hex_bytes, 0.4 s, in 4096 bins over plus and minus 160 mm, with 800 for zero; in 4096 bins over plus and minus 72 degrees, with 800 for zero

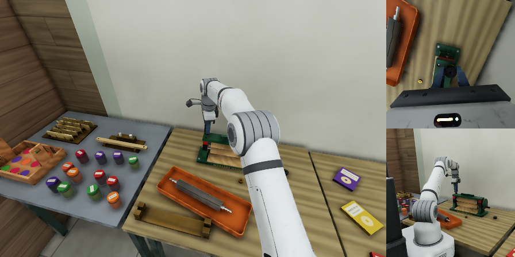R 69 549 669, 0 100 0, -7 0 100, 28. Camera 728, 0 63 78, 100 0 0

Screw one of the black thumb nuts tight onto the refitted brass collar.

8037FE80380380CDC0D5D
